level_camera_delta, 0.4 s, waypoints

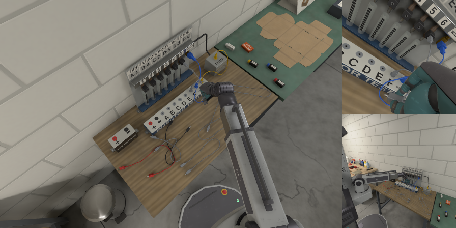R 173 991 565, 10 99 -5, -49 10 87, 0, tips 16 45 121, 15 68 123, 7 33 71, -8 28 64, -17 31 57. Base. Camera 1949, -2 90 43, 100 2 0

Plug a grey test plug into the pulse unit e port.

R428530502538487451500t502520490i503479495m500499499r500500499l501500501 B500500500
